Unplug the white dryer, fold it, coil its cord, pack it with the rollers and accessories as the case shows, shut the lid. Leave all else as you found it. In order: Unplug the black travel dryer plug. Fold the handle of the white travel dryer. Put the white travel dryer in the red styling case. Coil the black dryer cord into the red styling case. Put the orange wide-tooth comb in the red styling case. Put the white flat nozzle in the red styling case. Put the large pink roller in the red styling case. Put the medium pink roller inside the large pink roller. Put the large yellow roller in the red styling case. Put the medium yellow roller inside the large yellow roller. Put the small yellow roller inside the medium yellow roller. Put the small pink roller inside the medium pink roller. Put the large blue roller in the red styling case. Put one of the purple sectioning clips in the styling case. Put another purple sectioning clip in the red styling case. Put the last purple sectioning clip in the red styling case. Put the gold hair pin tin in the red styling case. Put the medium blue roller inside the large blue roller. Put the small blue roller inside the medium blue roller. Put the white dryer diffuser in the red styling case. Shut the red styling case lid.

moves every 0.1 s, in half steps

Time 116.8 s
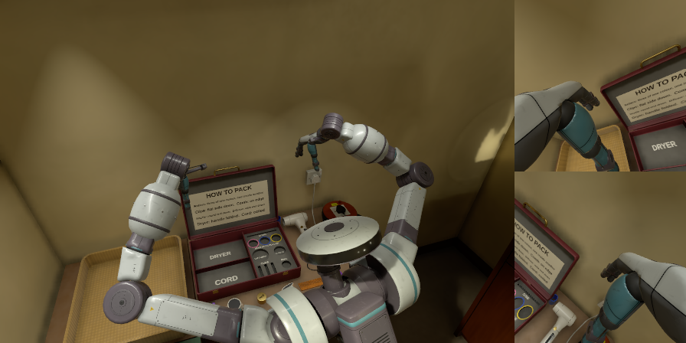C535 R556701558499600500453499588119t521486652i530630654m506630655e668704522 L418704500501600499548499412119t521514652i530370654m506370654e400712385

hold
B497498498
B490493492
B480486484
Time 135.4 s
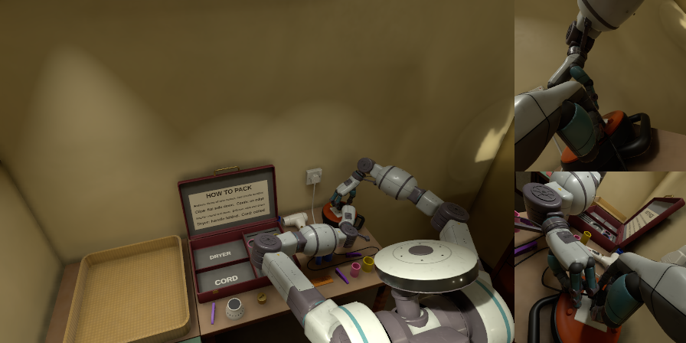C535 R613786572500600501404500473041t521529653i531589655m506592654e705743498 L616797563512573568487569429000t530446600i525437654m509446593e504747462

Lt500499500i503518493
L494530508i503519493
L495490506497498501500e497482501
L501444498500500500500i503519492e491456500
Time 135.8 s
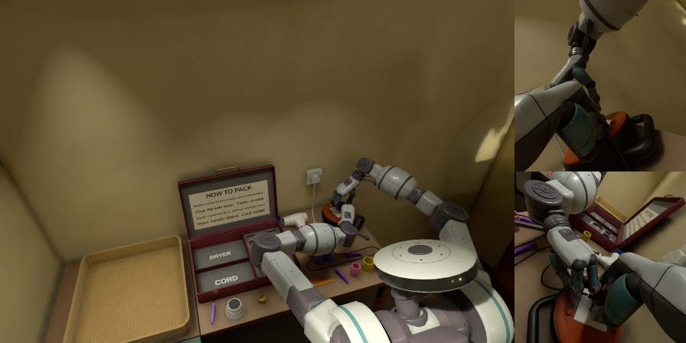C535 R613786573500600500404500473041t521529653i531589655m506592654e705743498 L615795564512573568488569428000t530446600i531448651m509446593e504746462

L510420476495502502500i498514493e487436498
L507418450484502505500t500499500i498503498e483418494
L486438444469506509500i499494503e472396484
Re500494500 L457456452453510512500i498491504e463372470
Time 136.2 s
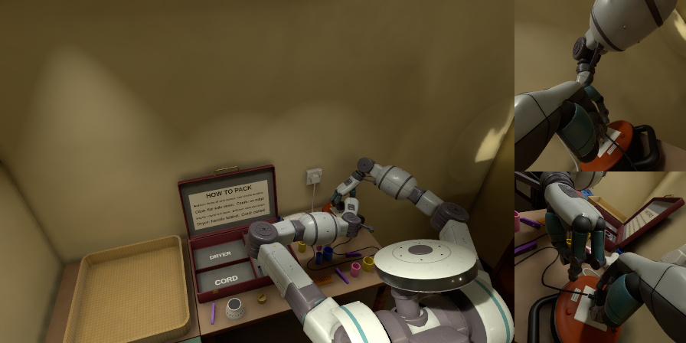C535 R613786572500600500404500473041t521529653i531589655m506592654e705743498 L614780554510582556482557420000t530446600i527445652m509446593e500730460

R499496502 L428468466449514517500e457366456
R499482502e500488500 L411468478452518521500i499498501e462368447
R501482498 L397476486457520523500e466380443
R499470502 L388466495464524522500e474392445
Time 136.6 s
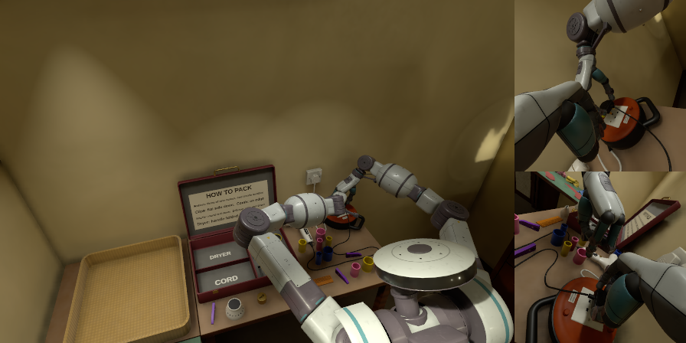C535 R613782573499600501404500473041t521529653i531589655m506592654e705741498 L594775549500596526464525410000t530446600i526440654m509446593e491703450

R502488496 L384484495470528523500e472426448
R499484502 L385482503481534524500
R499490502 L386490505487538525500
L389496507496542525500
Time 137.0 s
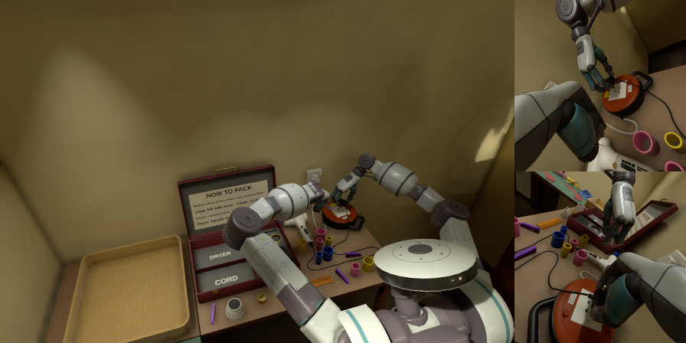C535 R613780573500600500404500473041t521529653i531589655m506592654e705740498 L570772549488598517439506421000t530446600i526440654m509446593e484693440

R498498499 L399502505504548524500e453530465
L414506506510552521500e454544470
L433508509512554517500e458558477
L451514509513552513500e467562486
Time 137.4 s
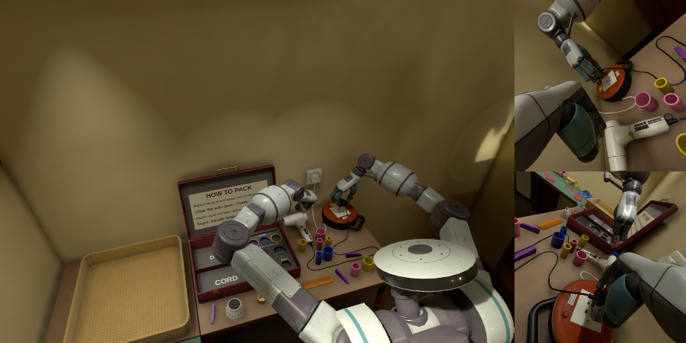C535 R613780573500600501404500473041t521529653i531589655m506592654e705739498 L553773551484594530414501450000t530446600i526440654m509446593e474703434

L466514510514546512500
L480512508512538508500
L492508507509528504500
hold
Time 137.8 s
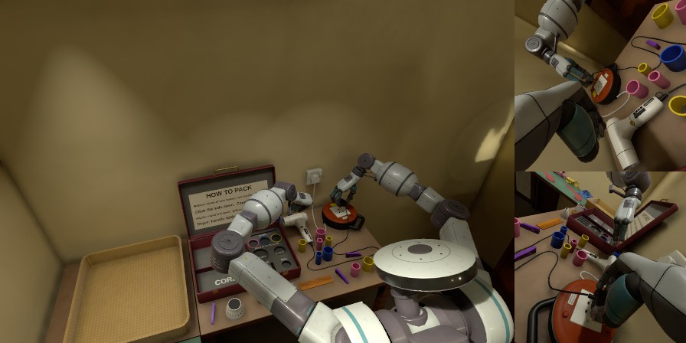C535 R613780573500600500404500473041t521529653i531589655m506592654e705740498 L549775553489590541404500473000t530446600i526440654m509446593e470713433

L499502502
L500500500499500502500
hold
hold
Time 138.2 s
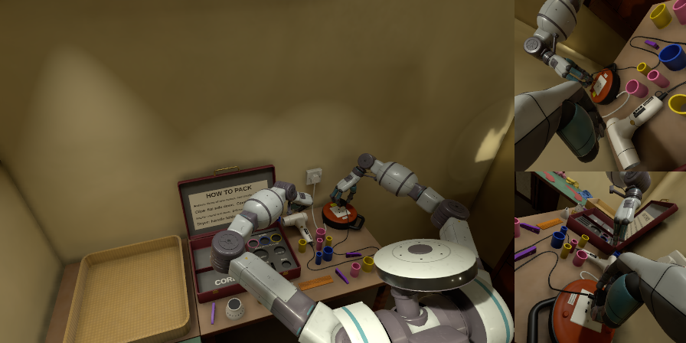C535 R613780573500600500404500473041t521529653i531589655m506592654e705739498 L549775553488591541404500473000t530446600i526440654m509446593e470714433

Li500498500
Lt498501516i498477505m499497509
Lt495520542i496445502m498479532
Lt495555551i500417487m497434547
Lt495588523i505423474m498410531
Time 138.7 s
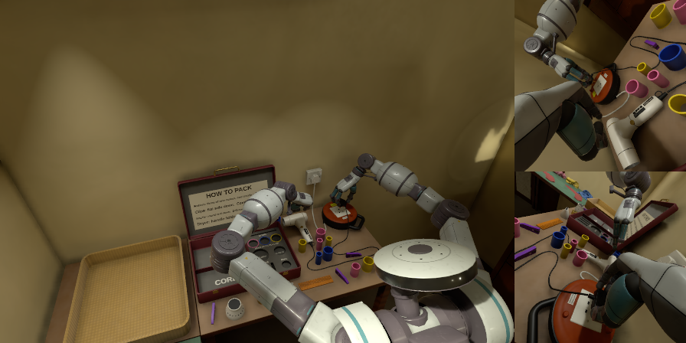C535 R613780573500600500404500473041t521529653i531589655m506592654e705740498 L549775553488591541404500473010t527452628i523407659m507437614e470714433

Lt496581492i505449473m499414506
Lt499551479i505477483m500450491
Lt498519484i503492493
Lt499505494m500494498
